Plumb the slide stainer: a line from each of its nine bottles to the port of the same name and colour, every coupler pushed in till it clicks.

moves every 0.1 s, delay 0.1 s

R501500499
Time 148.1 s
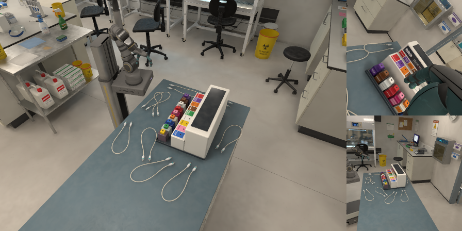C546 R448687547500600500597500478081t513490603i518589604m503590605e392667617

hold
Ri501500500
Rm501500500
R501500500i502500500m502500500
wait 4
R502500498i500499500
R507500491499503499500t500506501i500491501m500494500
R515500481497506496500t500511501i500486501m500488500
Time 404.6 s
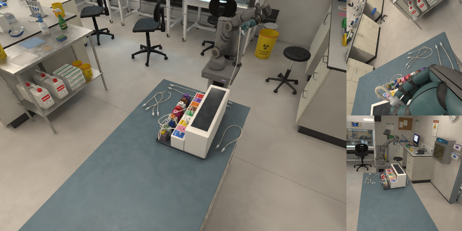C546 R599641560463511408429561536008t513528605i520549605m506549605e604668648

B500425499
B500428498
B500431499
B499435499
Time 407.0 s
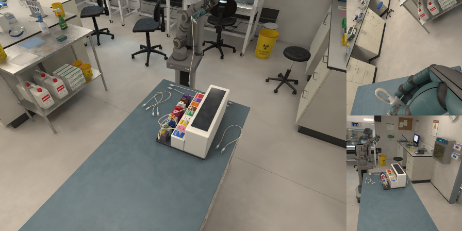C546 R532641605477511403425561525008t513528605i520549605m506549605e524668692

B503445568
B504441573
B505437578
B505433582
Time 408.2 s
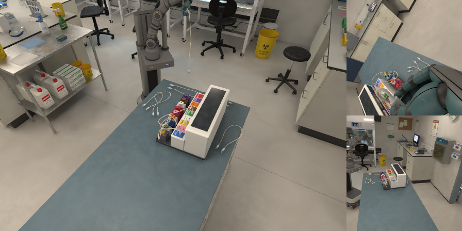C546 R523641641542511410426561473008t513528605i520549605m506549605e463668704

B506426591
B506427589
Rt501517494i499492497 B506429586
B505432583
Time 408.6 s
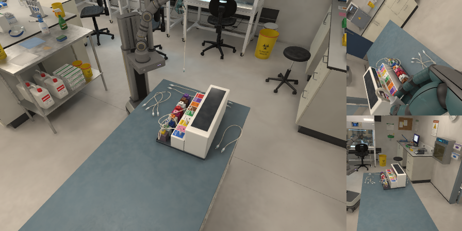C546 R515641651561511421433561457008t513528605i520549605m506549605e440668698

B505435580
B504439576
B504442570
B503447565
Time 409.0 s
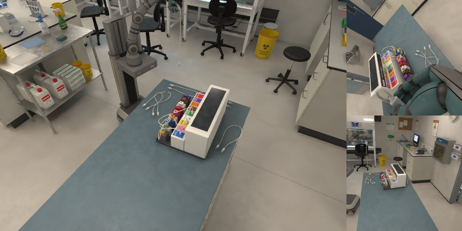C546 R505641658577511437445561443008t512528605i520549605m506549605e422668688

B503451559
B502457554
B502461547
B501467541
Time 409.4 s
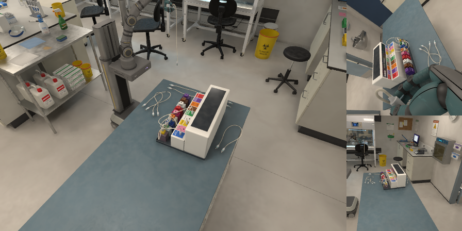C546 R495641663588511453457561434008t512528605i520549605m506549605e410668678

B501472534
B501479527
B501485519
B500491511
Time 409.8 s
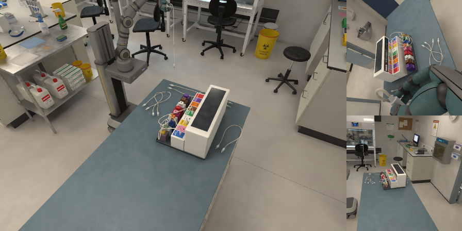C546 R490641664592511461463561430008t512528605i520549605m506549605e403668671

B499495504
B499494501
B499489500
B498480500
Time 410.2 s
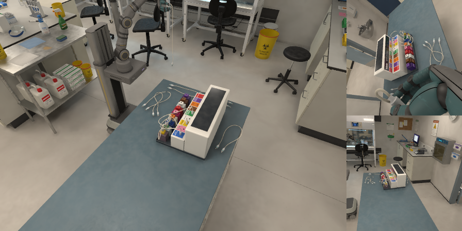C546 R489641665593511464465561429008t512528605i520549605m506549605e402668669

B497472500
B495464500
Rt503518494 B495457500
B494450500
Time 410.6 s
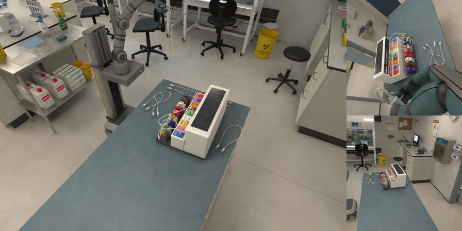C546 R485641658593511464465561429008t512528605i520549605m506549605e396668660

B493444500
B492439500
B492434500
B492430501
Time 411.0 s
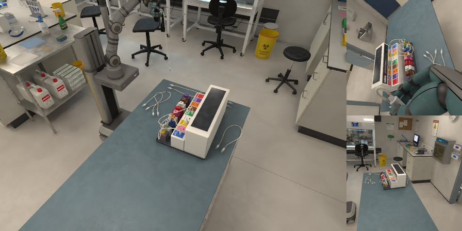C546 R471641638593511464465561429008t513528605i520549605m506549605e384668643

B492426501
B491424500
B491422500
B490421500
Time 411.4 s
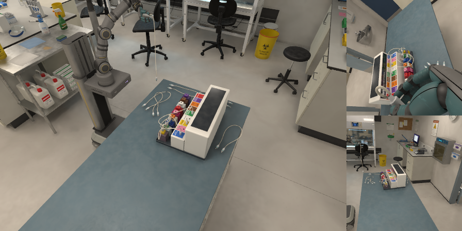C546 R455641614593511464465561429008t513528605i520549605m506549605e368668619

B490421501
B490423500
B491425500
B492427500
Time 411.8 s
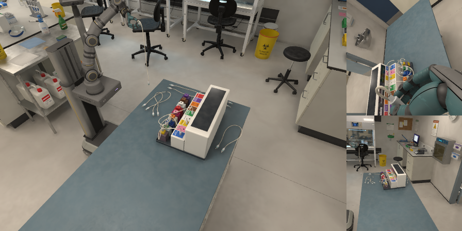C546 R437641589593511464465561429008t513528605i520549605m506549605e350668593

B492430501
B492434501
B493440500
B494445500
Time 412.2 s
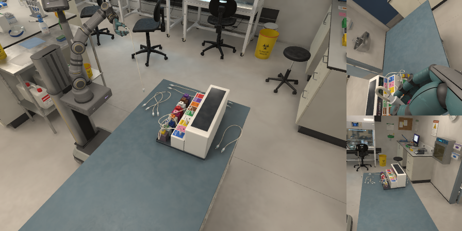C546 R422641565593511464465561429008t513528605i520549605m506549605e335668570

B494452500
B495458500
B496466500
B497473500
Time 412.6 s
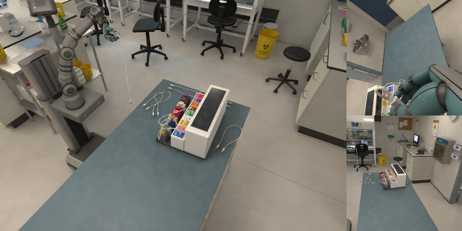C546 R411641548593511464465561429008t513528605i520549605m506549605e324668553

B497481500
B498489500
hold
hold
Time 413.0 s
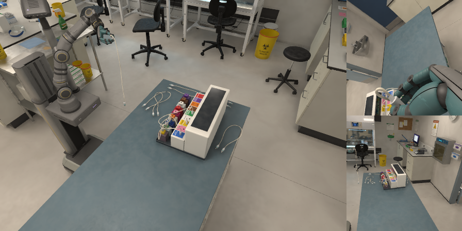C546 R406641541593511464465561429008t513528605i520549605m506549605e319668546

hold
hold
hold
hold
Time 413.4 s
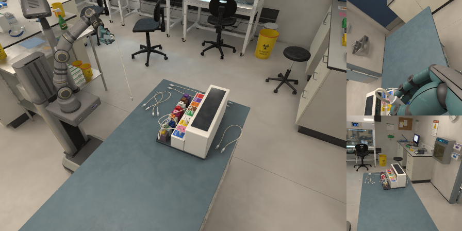C546 R406641542593511464465561429008t513528605i520549605m506549605e319668546

hold
hold
hold
hold
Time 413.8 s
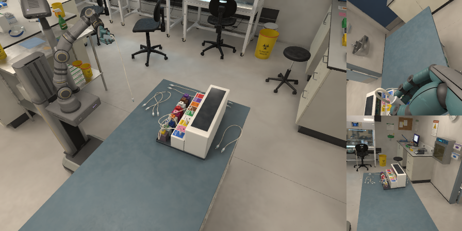C546 R406641542593511464465561429008t513528605i520549605m506549605e319668546

hold
hold
hold
hold
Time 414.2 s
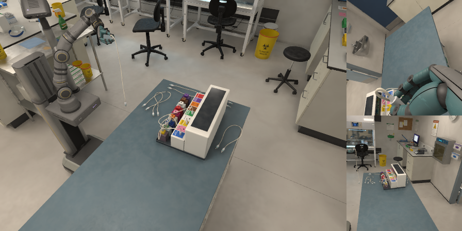C546 R406641542593511464465561429008t513528605i520549605m506549605e319668546

hold
hold
hold
hold
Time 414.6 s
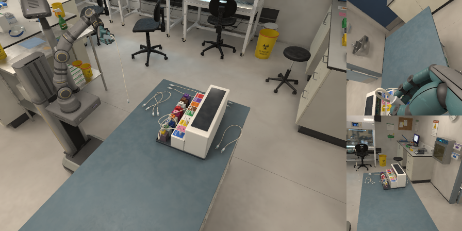C546 R406641542593511464465561429008t513528605i520549605m506549605e319668546

hold
hold
hold
hold
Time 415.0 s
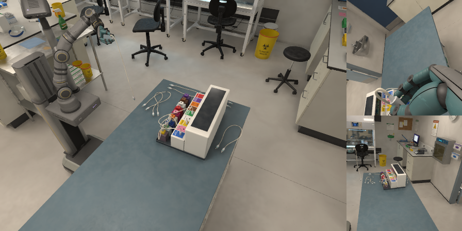C546 R406641542593511464465561429008t513528605i520549605m506549605e319668546

R500501498
R501505498t501518493
R502512499
R505526499
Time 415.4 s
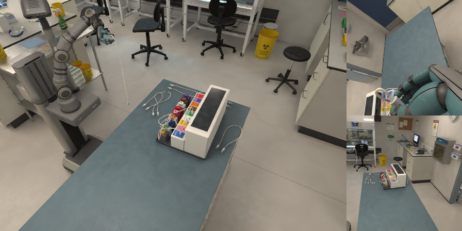C546 R406641542593511464465561429008t513528605i520549605m506549605e319668545

R507540499
R509555498
R509564498501501501500
R505570500503504504500
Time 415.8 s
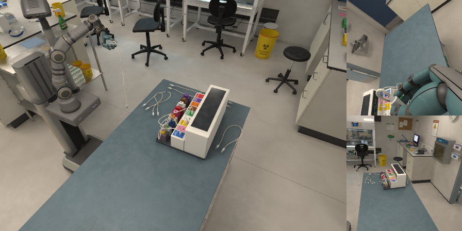C546 R408650542593511464465561429008t512528605i520549605m506549605e314667542

R499571502505508508500
R491570505508513514500
R484567506511518519500
R480563507513520521500
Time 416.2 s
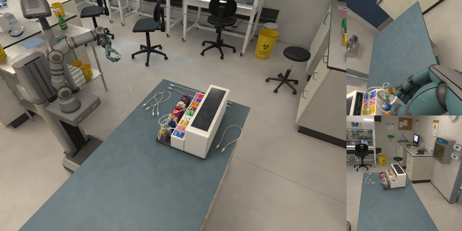C546 R409672542590516460459561432008t512528605i520549605m506549605e313666541

R480557507513521521500
R483545505510517517500
R487533504508513513500
R493518502
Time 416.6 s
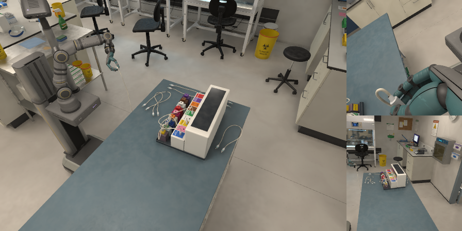C546 R402694544572542445431556454008t512528605i520549605m506549605e319668545

R496508500
R499502499501501502500
hold
hold
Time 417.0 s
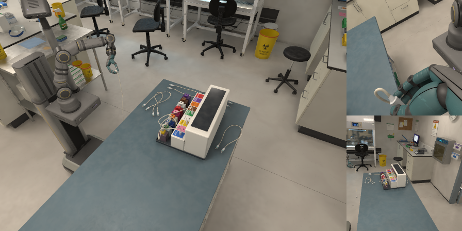C546 R400699545566549442425554460008t512528605i520549605m506549605e321669546

hold
B500501500
B502509498
B506524495
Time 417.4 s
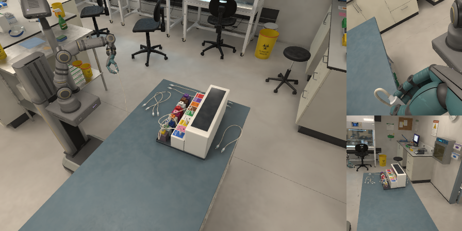C546 R400699545565549442425553461008t512528605i520549605m506549605e322669546

B510540492
Rt503517494 B512551490
B513554489
B512550490
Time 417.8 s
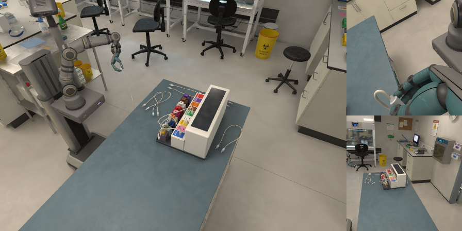C546 R407699551564549442424553462008t512528605i520549605m506549605e330669556

B510539492
B505522495
hold
R497499496
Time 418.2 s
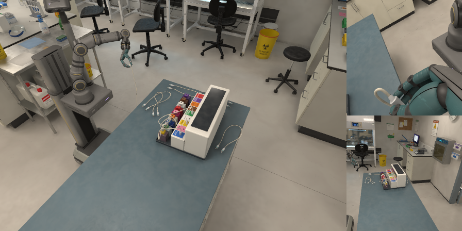C546 R421700564563549440423553464008t513528605i520549605m506549605e342669568

hold
hold
hold
hold
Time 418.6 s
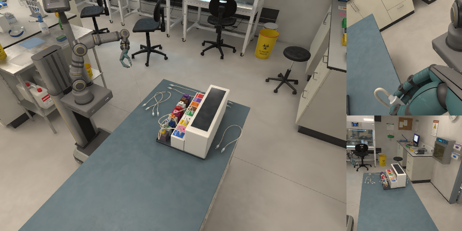C546 R420700563563549440423553464008t513528605i520549605m506549605e341669568

hold
hold
hold
hold
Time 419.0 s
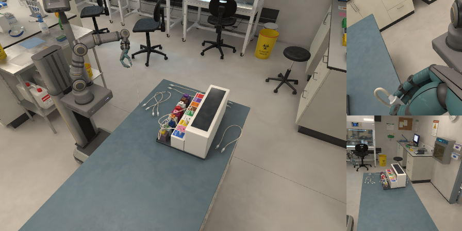C546 R420700563563549440423553464008t513528605i520549605m506549605e341669568

hold
hold
hold
R504503493499499500500
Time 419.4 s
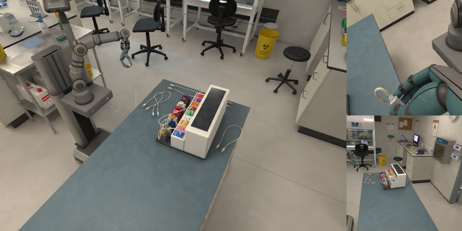C546 R420700563563549440423553464008t513528605i520549605m506549605e341669568

R509508485498499499500
R519516471497497498500
R527522459496496497500
R534528448494495497500
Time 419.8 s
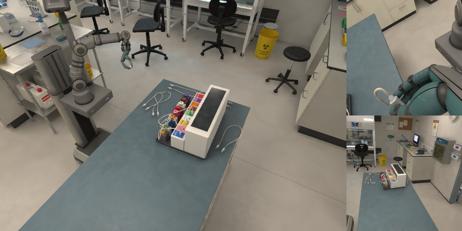C546 R422702560564548440424553462008t513528605i520549605m506549605e342669567

R537531443493495497500
R539533440493494497500
R539534439493494496500
R540534438493494496500
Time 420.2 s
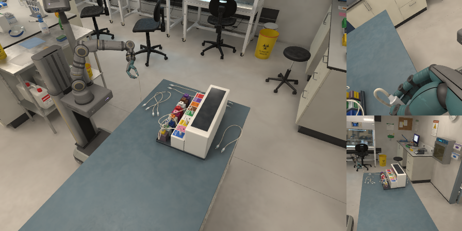C546 R434711543568542440428552455008t513528605i520549605m506549605e346671565

R540534438493494496500
R540534438493493496500t501517494
R540534439493493496500
R540533440492493496500e535524494
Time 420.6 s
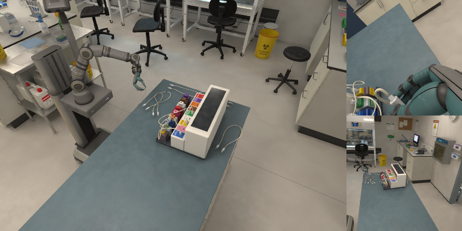C546 R447722524573534441433551446008t513528605i520549605m506549605e355675564

R540532442491492497500e537529494
R542527449487490497500
R544522456483487497500t502518494i498491497
R546515467477483497500
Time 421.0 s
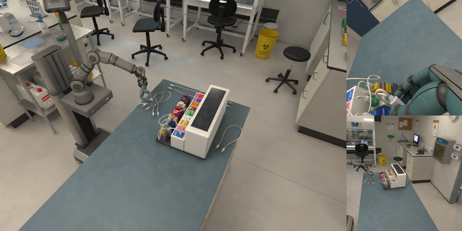C546 R458731508578528444438549438008t513528605i520549605m506549605e366683562

R548510474473480498500
R549506480470478499500
R549505483470477499500
R545507485472479499500
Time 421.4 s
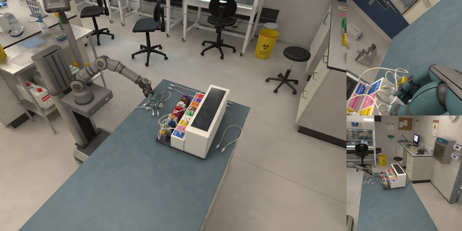C546 R475735496589511456454529416008t513528605i520549606m506549605e376696561

R540510488476482499500
R532514491483487499500
R524517494490492500500
R515516497495496500500
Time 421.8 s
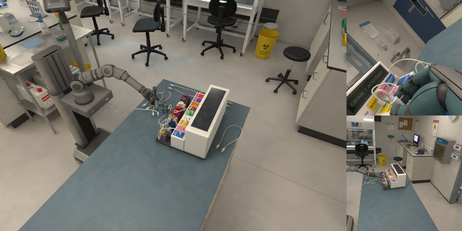C546 R489738492596501473473504404008t513528605i520549606m506549605e384711559

R509512498498498500500
R504507499
hold
hold
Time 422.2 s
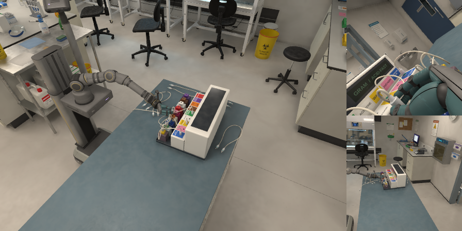C546 R493743492597500476476499403008t513528605i520549606m506549605e386718556

hold
hold
hold
hold
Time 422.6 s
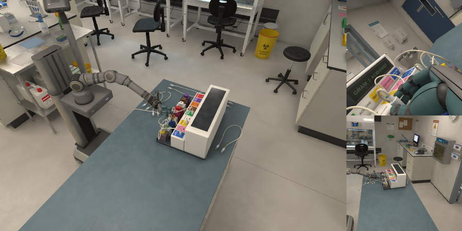C546 R493743492597500477477499403008t513528605i520549606m506549605e386719556

R499498500
hold
hold
hold
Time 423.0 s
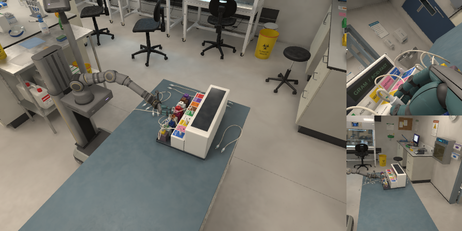C546 R493743492597500477477499403008t513528605i520549606m506549605e386718556

hold
hold
R499500499
R499502499
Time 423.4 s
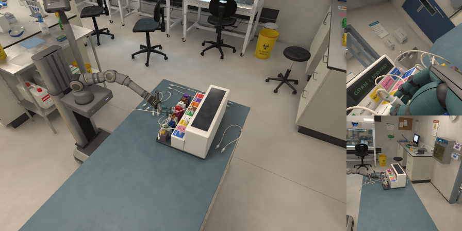C546 R493743492597500477477499403008t513528605i520549606m506549605e386718556

R499504499
R499505499
R499506499
R499507499
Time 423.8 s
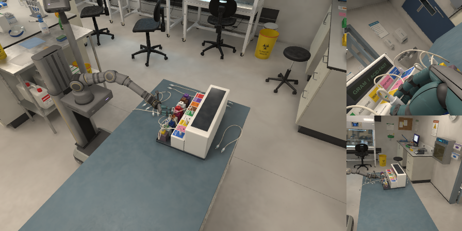C546 R493744492597500477477499403008t513528605i520549606m506549605e386719556

R499507499
R499507499501500499500
R499506500
R499507500
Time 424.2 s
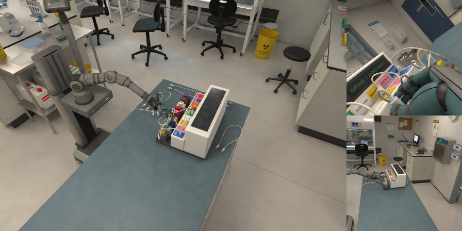C546 R493746492597500477477499403008t513528605i520549606m506549605e386720556

R500506500500500500500
R500506499
R500504499
R499503499
